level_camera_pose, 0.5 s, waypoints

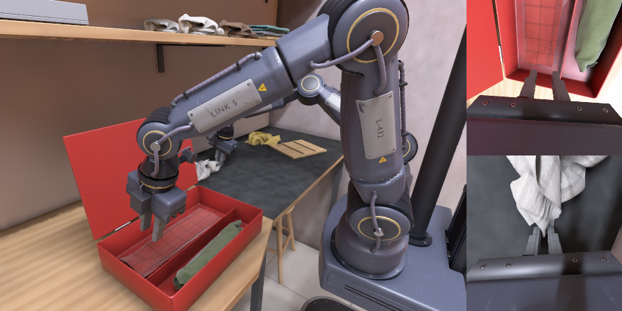R -50 453 1028, -17 98 12, -81 -21 55, 11. L -157 344 438, -21 97 14, 80 26 -54, 26. Base. Camera 471, 1 38 93, 100 -2 0
R488613507483598512419479555011 L461586360479597514580526446026 B500500500

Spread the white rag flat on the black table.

R489614506483598512419480555001 L461586360478597515580526446026
